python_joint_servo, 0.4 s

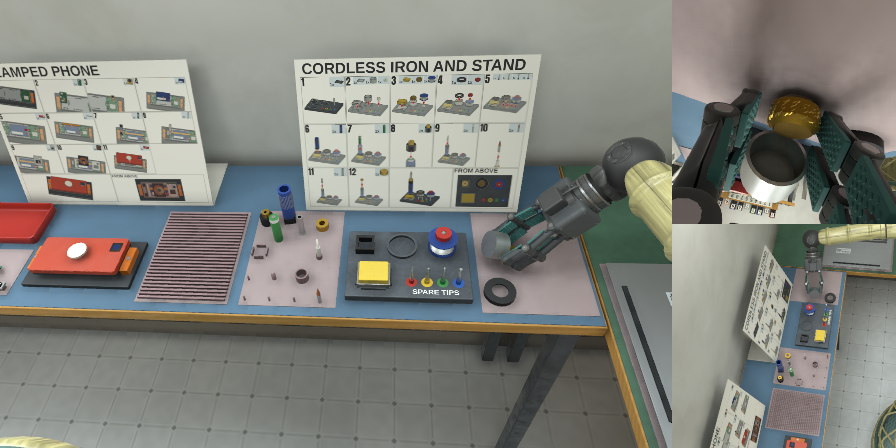R joints 94 40 80 76 -42 -86 -95, 807 -153 34, -41 55 -73, -80 -60 0, 47. Torso joints 489. Camera 181 -227 755, 54 39 -74, 52 -85 -7
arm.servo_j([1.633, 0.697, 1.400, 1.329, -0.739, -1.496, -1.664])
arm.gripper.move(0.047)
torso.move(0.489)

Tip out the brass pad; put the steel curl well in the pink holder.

arm.servo_j([1.732, 0.710, 1.373, 1.418, -0.887, -1.481, -1.566])
arm.gripper.move(0.037)
